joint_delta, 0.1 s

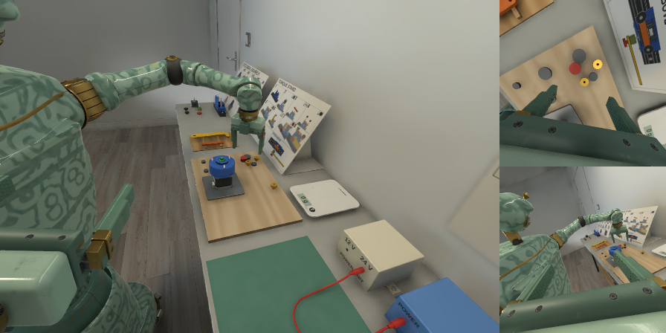R joints 60 60 -24 118 -52 77 -65, 394 -152 1156, -19 98 -8, 97 18 -12, 110. L joints 119 61 -112 87 -115 101 67, 544 420 917, 1 4 -100, 96 -27 -1, 92. Torso joints 236. Camera 599 -321 1322, -5 83 -55, 100 9 5

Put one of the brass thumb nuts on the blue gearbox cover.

R500500501500501500500500 L472501514462525482522500
